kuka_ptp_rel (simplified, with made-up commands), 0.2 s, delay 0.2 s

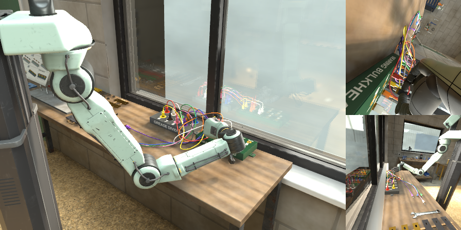R joints -2 23 85 79 -90 -153, 650 266 89, 61 76 -23, -78 63 0, 1, tips 23 40 129, 25 67 131, 8 54 75, -14 52 66. Torso joints 536. Base. Camera 182 -883 742, 19 88 -44, 98 -21 0

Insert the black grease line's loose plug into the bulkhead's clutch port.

PTP_REL {A1 0.03, A2 -0.06, A3 -1.09, A4 0.27, A5 0.14, A6 -0.47}
GRIP(0.0)
